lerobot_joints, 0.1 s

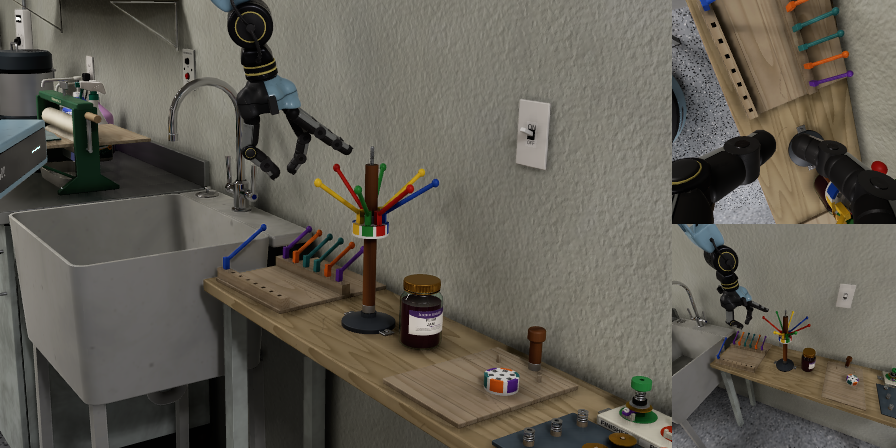R joints -36 25 -12 122 26 20 -9, 601 273 284, 21 16 -96, 96 16 23, 13, tips 0 -19 176, 30 120 161, 0 17 178, -30 122 159. Torso joints 605. Camera 579 -1423 612, 7 96 -25, 100 -7 1
{"j1.pos": -35.5, "j2.pos": 25.5, "j3.pos": -12.1, "j4.pos": 122.4, "j5.pos": 26.4, "j6.pos": 19.5, "j7.pos": -9.1, "grip.pos": 8, "thumb_x.pos": 0.0, "thumb_y.pos": -19.2, "thumb_z.pos": 175.7, "index_x.pos": 30.3, "index_y.pos": 120.3, "index_z.pos": 161.0, "middle_x.pos": 0.0, "middle_y.pos": 16.9, "middle_z.pos": 177.7, "ring_x.pos": -30.3, "ring_y.pos": 122.2, "ring_z.pos": 159.3, "t1.pos": 604.6}

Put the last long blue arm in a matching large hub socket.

{"j1.pos": -28.3, "j2.pos": 28.5, "j3.pos": -3.4, "j4.pos": 119.3, "j5.pos": 25.3, "j6.pos": 24.7, "j7.pos": -22.3, "grip.pos": 9, "thumb_x.pos": 0.0, "thumb_y.pos": -19.4, "thumb_z.pos": 175.6, "index_x.pos": 30.3, "index_y.pos": 125.3, "index_z.pos": 157.0, "middle_x.pos": 0.0, "middle_y.pos": 16.5, "middle_z.pos": 177.8, "ring_x.pos": -30.3, "ring_y.pos": 126.0, "ring_z.pos": 155.4, "t1.pos": 604.5}
